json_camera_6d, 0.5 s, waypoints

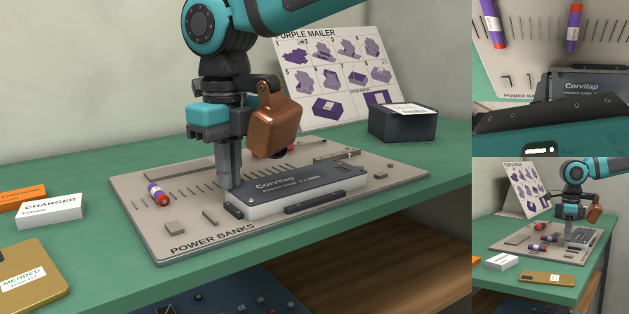R -10 34 554, 5 95 31, 73 -25 64, 7. Camera 1106, -5 -95 -32
{"arm": {"position": [-0.010, 0.034, 0.554], "rotation": [-0.681, -0.200, 0.705, 0.731, -0.247, 0.636], "gripper": 0.007}}

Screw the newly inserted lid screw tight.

{"arm": {"position": [-0.009, 0.033, 0.554], "rotation": [-0.295, -0.287, 0.911, 0.954, -0.136, 0.267], "gripper": 0.000}}
